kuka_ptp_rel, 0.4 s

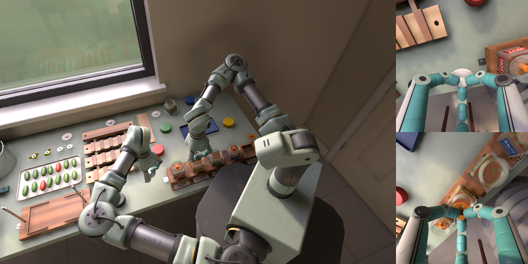R joints 110 34 -101 132 -106 96 94, 352 -123 111, 0 0 -100, -88 48 0, 7, tips 0 -12 132, 10 6 132, -10 5 132. L joints 93 18 -87 96 -124 113 -73, 489 37 85, 0 -1 -100, -39 -92 1, 12, tips 0 15 132, 12 -6 132, -12 -6 132. Torso joints 261. Base. Camera 73 360 929, 32 -56 -76, -86 -50 1

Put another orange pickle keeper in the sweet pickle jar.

R: PTP_REL {A1 -1.99, A2 -0.14, A3 -1.20, A4 0.63, A5 -2.46, A6 -1.09, A7 1.44}
R: GRIP(0.0)
L: PTP_REL {A1 0.00, A2 0.02, A3 0.01, A4 0.06, A5 -0.01, A6 0.01, A7 0.03}
L: GRIP(0.0)
